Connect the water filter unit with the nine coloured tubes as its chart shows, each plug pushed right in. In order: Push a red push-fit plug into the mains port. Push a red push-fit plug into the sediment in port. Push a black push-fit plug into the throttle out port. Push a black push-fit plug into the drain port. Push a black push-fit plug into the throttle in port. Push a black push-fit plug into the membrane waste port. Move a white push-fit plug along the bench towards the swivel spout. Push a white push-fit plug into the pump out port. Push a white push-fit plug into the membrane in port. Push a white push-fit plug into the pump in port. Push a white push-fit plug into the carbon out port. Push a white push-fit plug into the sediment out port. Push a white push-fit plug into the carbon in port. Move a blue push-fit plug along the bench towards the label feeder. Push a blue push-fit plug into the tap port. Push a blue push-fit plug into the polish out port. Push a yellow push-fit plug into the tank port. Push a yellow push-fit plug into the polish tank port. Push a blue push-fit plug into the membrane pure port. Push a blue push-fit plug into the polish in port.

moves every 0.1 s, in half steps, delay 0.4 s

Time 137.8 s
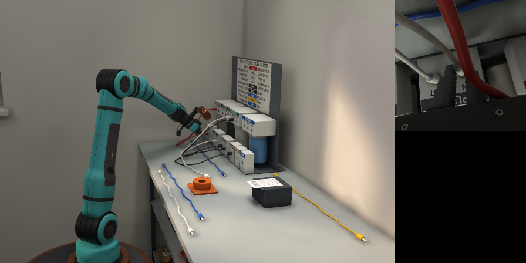C514 R515644798571568519474500597013

R518496503
R520496503
R520496505
R520498503
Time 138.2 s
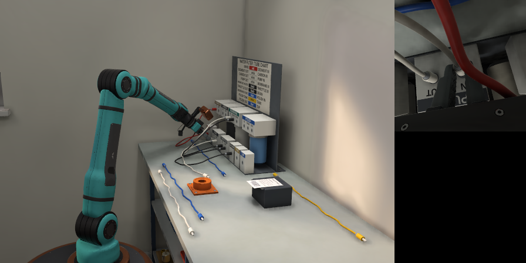C514 R517644799571568519475500597013

R520498503
R518498503
hold
hold
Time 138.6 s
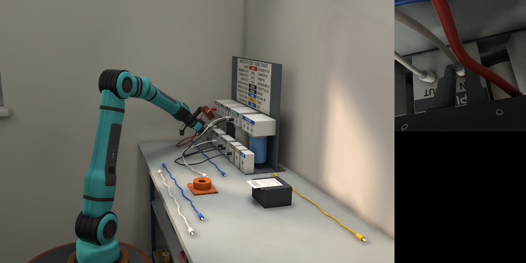C514 R519644799570569518475500597013

R506498500
R501498498501500498516
R499498498
hold
hold
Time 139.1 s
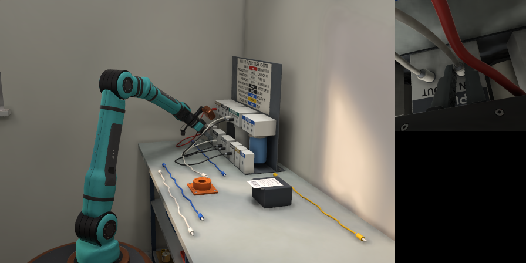C514 R520644800570569518475500597013

R495492497
R488474495
R474452491500502500500
R458422483501504502500
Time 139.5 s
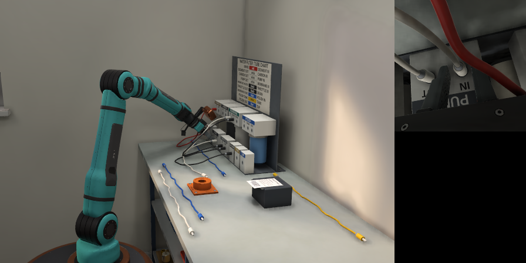C514 R521644799571568519475500597029

R443402477501508502500
R436392466499512504500
R433392455500518506500
R436398437498524509500
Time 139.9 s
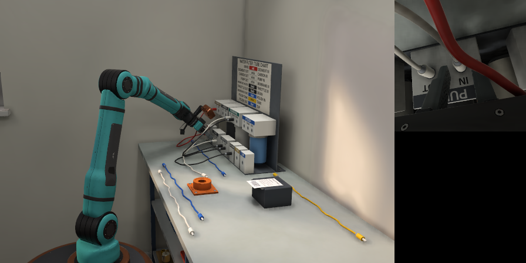C514 R518640799571568518475500597029

R444404420499530511500
R457416400498536515500
R470432386499540517500
R482450372501544516500
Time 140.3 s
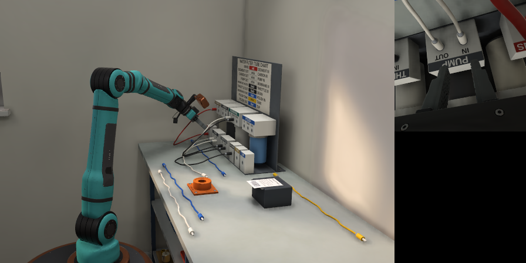C514 R508623793570570513483499598029

R491464365500544515500
R495478360500542515500
R499488359502540514500
R501496358502540514500
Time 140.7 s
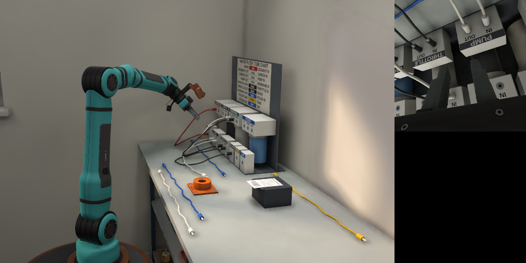C514 R501610777566576499503499600029

R503502358504538513500
R504510360504538513500
R504516360504536513500
R504522362503536512500
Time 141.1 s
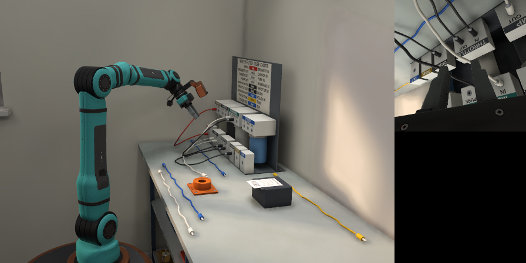C514 R500606754557581485526499596029

R505530363505536511500
R505538365505536511500
R505546370507536510500
R506556374507536510500
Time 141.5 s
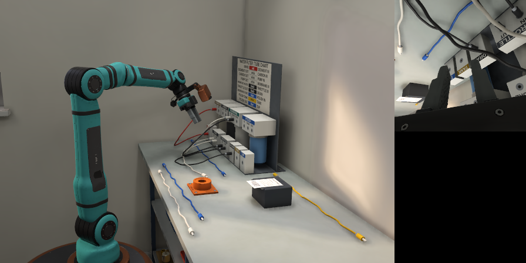C514 R501608731546586476546499589029

R505564378507534509500
R504572384507532509500
R503580393506528507500
R504582412505524505500
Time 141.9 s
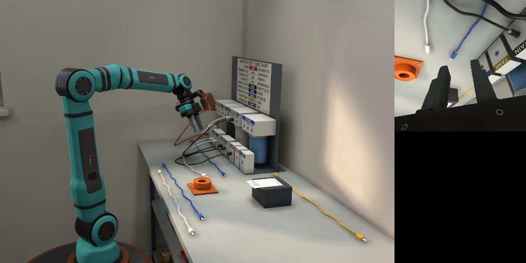C514 R503615709535589472563500577029

R503580430503518503500
R501566454502512501500
R501550473
R498528486
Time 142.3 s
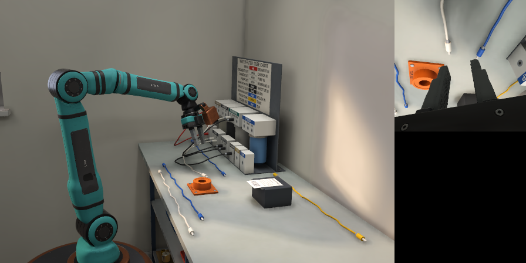C514 R504627690525592470576500565029

R498512494
hold
hold
hold
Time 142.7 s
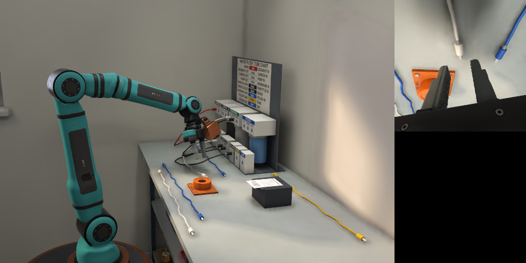C514 R504638683522593470580500559029

hold
R500500500
hold
hold
R498498501
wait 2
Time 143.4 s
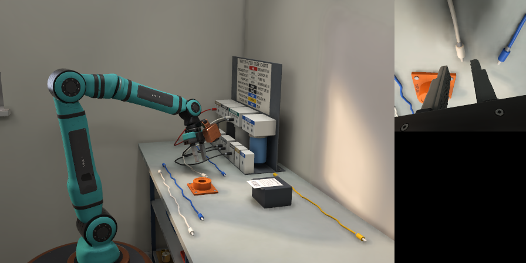C514 R504639682522593470580500559029

hold
R499506498495502497500
R501514496487504491500
R502524493479506485500
R504528493474508482500
R507536488472508481500
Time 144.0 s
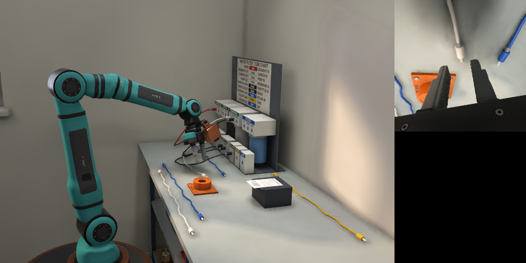C514 R504640682522592469581500559029

R510544485472508481500
R510548483480506487500
R510544485
R506534486
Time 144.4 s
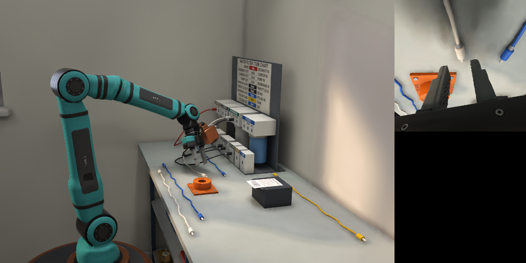C514 R505644681529585456583500556029

R503522489499500498500
R502514493
hold
hold
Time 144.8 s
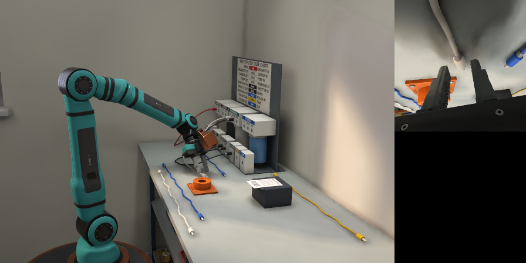C514 R507652679532579448585500553029

hold
R498498499500500500471
hold
hold
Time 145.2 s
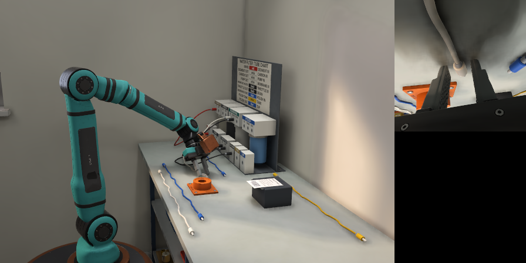C514 R508654678533579448584500554029

hold
hold
hold
R499476502
